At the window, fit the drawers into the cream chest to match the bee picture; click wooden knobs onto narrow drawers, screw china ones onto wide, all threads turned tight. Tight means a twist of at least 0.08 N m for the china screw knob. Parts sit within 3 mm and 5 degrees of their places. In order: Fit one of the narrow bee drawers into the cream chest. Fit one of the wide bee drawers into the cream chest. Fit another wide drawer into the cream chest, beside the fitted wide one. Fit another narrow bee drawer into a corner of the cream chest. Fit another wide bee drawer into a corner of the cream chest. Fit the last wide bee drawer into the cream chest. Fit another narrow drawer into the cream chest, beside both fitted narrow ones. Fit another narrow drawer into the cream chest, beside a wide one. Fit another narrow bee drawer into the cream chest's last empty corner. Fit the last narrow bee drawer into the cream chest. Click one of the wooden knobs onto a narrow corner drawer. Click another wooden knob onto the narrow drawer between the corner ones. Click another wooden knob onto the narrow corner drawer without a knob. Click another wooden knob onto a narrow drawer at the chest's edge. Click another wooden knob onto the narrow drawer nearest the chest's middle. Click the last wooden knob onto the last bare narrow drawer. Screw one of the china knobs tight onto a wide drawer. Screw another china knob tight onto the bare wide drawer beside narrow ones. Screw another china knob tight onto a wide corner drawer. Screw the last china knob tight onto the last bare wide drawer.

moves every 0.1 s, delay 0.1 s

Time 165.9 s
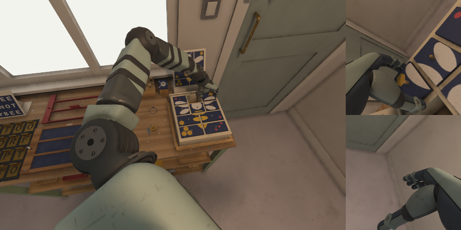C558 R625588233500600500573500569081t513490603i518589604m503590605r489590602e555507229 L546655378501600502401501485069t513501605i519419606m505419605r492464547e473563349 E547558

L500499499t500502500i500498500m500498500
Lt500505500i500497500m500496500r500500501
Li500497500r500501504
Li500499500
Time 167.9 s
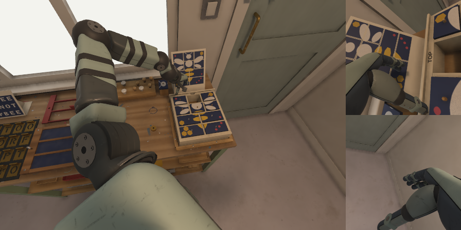C558 R625588234500600500573500569081t513490603i518589604m503590605r489590602e555507230 L507648386500600501446501416078t513506605i520415606m505415605r492466555e442557346 E547558

L461499507500473500500
L460499508500474500500
L461500510501475500500
L471501521501477501500
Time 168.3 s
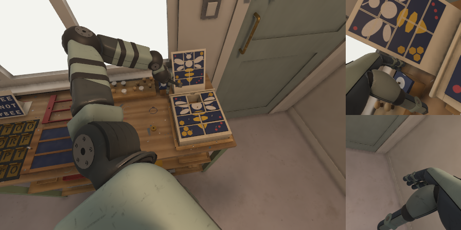C558 R625588234500600500573500569081t513490603i518589604m503590605r489590602e555507230 L489648391500600500486500401078t513506605i520415606m505415605r492466555e433560343 E547558

L482502532500479501500
L492501534500484500500
L497501527500489500500
L498500515
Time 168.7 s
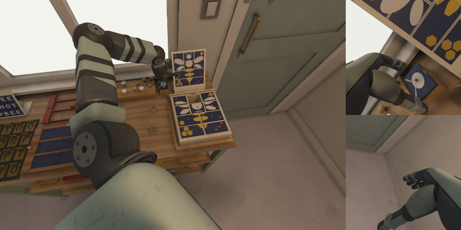C558 R625588234500600500573500569081t513490603i518589604m503590605r489590602e555507230 L484649402500600499509499400078t513506605i520415606m505415605r492466555e441558346 E547558

hold
L499498498501500500500
hold
hold
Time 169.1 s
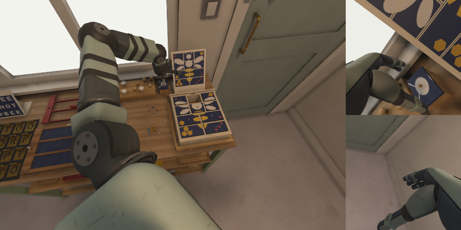C558 R625588233500600500573500569081t513490603i518589604m503590605r489590602e555507230 L484649405500600500512500401078t513506605i520415606m505415605r492466555e444558347 E547558

hold
hold
hold
L500499499
hold
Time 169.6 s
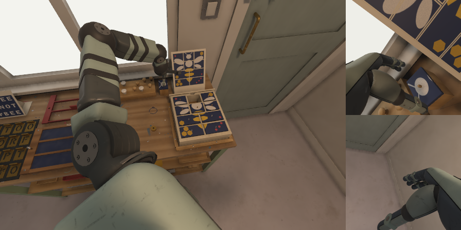C558 R625588233500600500573500569081t513490603i518589604m503590605r489590602e555507229 L484649405500600500512500401078t513506605i520415606m505415605r492466555e444558347 E547558

hold
hold
L499510498500501500500
L498521498
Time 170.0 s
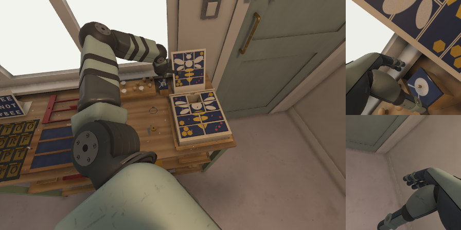C558 R625588234500600500573500569081t513490603i518589604m503590605r489590602e555507230 L484650405500600500511500401078t513506605i520415606m505415605r492466555e445558347 E547558

L498525498500501500500
L500520499
L500511499
hold
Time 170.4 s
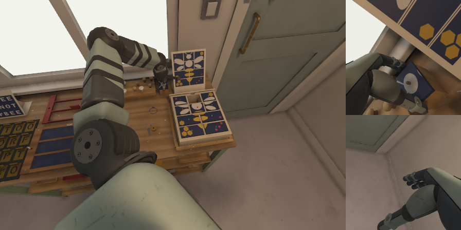C558 R625588233500600500573500569081t513490603i518589604m503590605r489590602e555507229 L484660405500600500510500401078t513506605i520415606m505415605r492466555e448563348 E547558

hold
hold
hold
hold
Lt500497500i500501500m500503500
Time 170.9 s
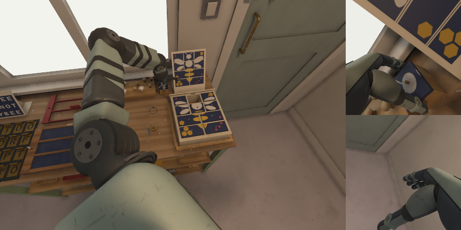C558 R625588233500600500573500569081t513490603i518589604m503590605r489590602e555507230 L484660405500600500510500401078t513506605i520415606m505415605r492466555e448563348 E547558

Lt500496500i500504500m500504500
Lt500496500i500507500m500504500
Lt500497500i500503500m500505500
Lt500496500i500503500m500505500
Lt500493501i500501500m500503500
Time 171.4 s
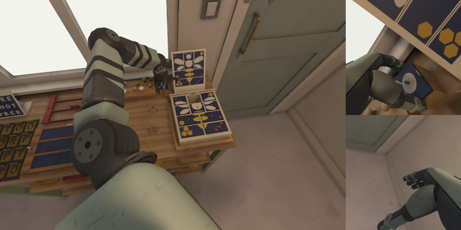C558 R625588233500600500573500569081t513490603i518589604m503590605r489590602e555507230 L483660405500600500510500401068t513501605i520421606m505421605r492466555e448563348 E547558

Lt501477500i500510501m500509499r500500498
Lt502462496i499517500m500517498
L500491498t502460494i499520500m499520497r500500497
L500478498i499521499m499521497
L500462499t502462494r500500498
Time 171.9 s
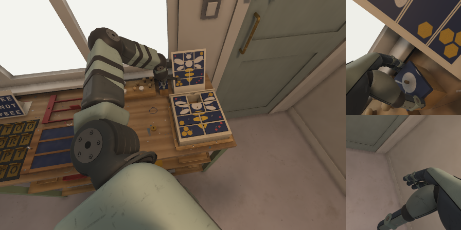C558 R625588233500600500573500569081t513490603i518589604m503590605r489590602e555507229 L483658405500600500510500401064t513498605i520421606m505421605r492466553e446561347 E547558

L500450499t502463494i499520499m500520497r500500498e482483492
L501448493500504500500i499519500m500519497r500500498
L502455484500512501500t502464495i499518500r500500498
L504469474500520501500t502465495m500518497r500500498
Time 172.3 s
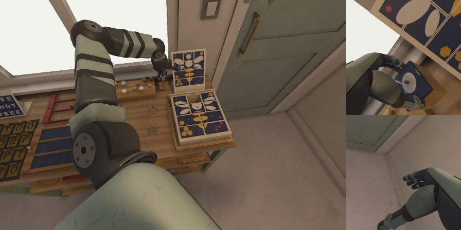C558 R625588233500600500573500569081t513490603i518589604m503590605r489590602e555507229 L484641404501600500508500400064t513499605i520422606m505422605r492466551e439556345 E547558

L507486466500526501500t501467496i499517500m500517498r500500498
L515497465501530501500r500499498
L524500471501531501500
L530499478501532501500t501468496m499516498
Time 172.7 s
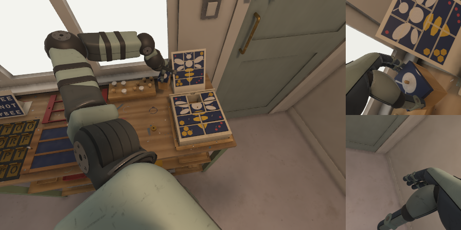C558 R625588234500600500573500569081t513490603i518589604m503590605r489590602e555507230 L487633393499600502474501404064t513499605i520422606m506422605r492466548e424561339 E547558

L534499483501532500500i499516500r499499499
L534499486501532500500
L533499486501532500500t502469497r500499499
L534499486501532499500t501470497i499515500m500515498
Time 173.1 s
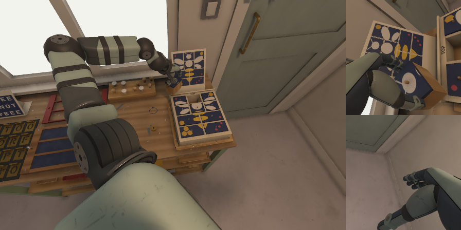C558 R625588234500600500573500569081t513490603i518589604m503590605r489590602e555507230 L500633385499600504434503425064t513499605i520422606m505422605r491465547e424561339 E547558

L535499486501531499500t501472498m500514499
L537499486501530499500i499514501e528488511
L538499485501528499500t501473498
L534503485501522499500i499513501
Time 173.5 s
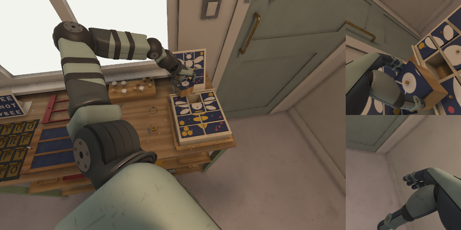C558 R625588234500600500573500569081t513490603i518589604m503590605r489590602e555507230 L515633380502600506408504462065t513499605i520422606m505422605r492464547e434555342 E547558

L526509488501514499500t501472498i499515500
L515511492500507499500
L506506496
hold
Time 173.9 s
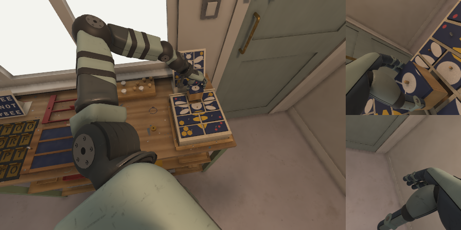C558 R625588234500600500573500569081t513490603i518589604m503590605r489590602e555507230 L526637375504600506401505484065t513499605i519422606m505421605r492464547e444554346 E547558

hold
hold
hold
hold
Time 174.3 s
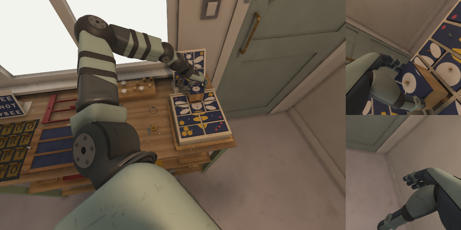C558 R625588233500600500573500569081t513490603i518589604m503590605r489590602e555507230 L526637375505600506401505484065t513499605i519422606m505422605r492464547e445554346 E547558

L498501498502500498500
L497503498503500496500
L496505498503500496500
L497504498503500497500
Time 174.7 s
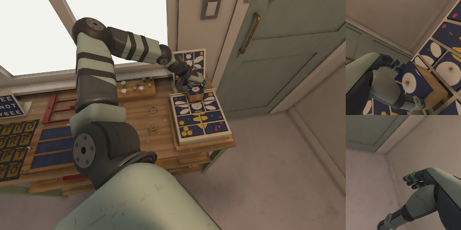C558 R625588234500600500573500569081t513490603i518589604m503590605r489590602e555507230 L526638375508599508402509484065t513499605i519422606m505422605r492464547e442555346 E547558

L498504498
L499504498501500499500
L500504497
L499503497
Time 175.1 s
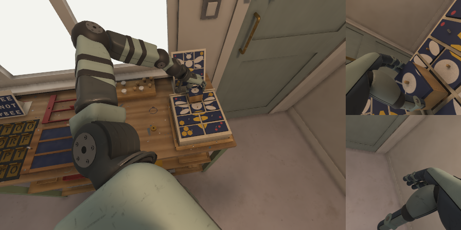C558 R625588234500600500573500569081t513490603i518589604m503590605r489590602e555507230 L525640375510599510402512484065t513499605i519422606m505422605r492464546e441557345 E547558

L497501497
L497500497
L498500498
L499501499499500501500
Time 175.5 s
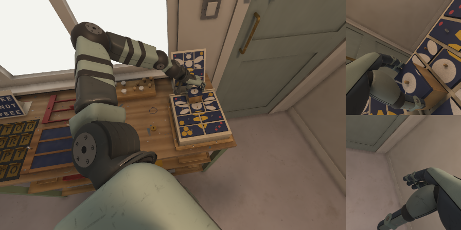C558 R625588233500600500573500569081t513490603i518589604m503590605r489590602e555507230 L525641375511599511402512484065t513499605i519422606m505421605r492464546e440558345 E547558

L501502500498500503500
L503502501497500504500
L503503501496500504500
L503504501497500504500
